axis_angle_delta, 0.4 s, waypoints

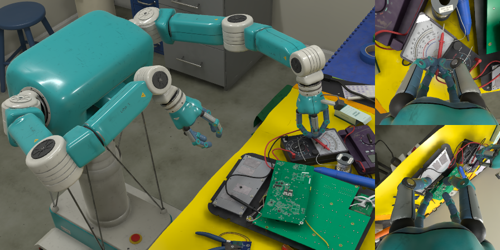R 533 -60 155, 51 31 -80, 81 13 57, 34, tips 0 -24 123, 23 0 123, 0 23 123, -23 0 123. L 711 186 59, 24 -10 -97, 52 -82 21, 2, tips 0 7 122, 7 0 122, 0 -8 123, -12 0 123. Camera 1093 -871 1010, -47 61 -64, 82 57 -6

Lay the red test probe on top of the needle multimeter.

right position: 4.5 4.7 -1.9; rotation: -0.64 -0.06 0.77 3.0; gripper: 3.9; thumb: 0.0 -0.2 0.0; index: 0.3 0.0 0.0; middle: 0.0 0.3 0.0; ring: -0.3 0.0 0.0
left position: -0.1 0.0 0.2; rotation: -0.02 -0.41 -0.91 0.1; gripper: 3.7; thumb: 0.0 2.1 0.1; index: 2.0 0.0 0.1; middle: 0.0 -1.8 0.0; ring: -1.5 0.0 0.0
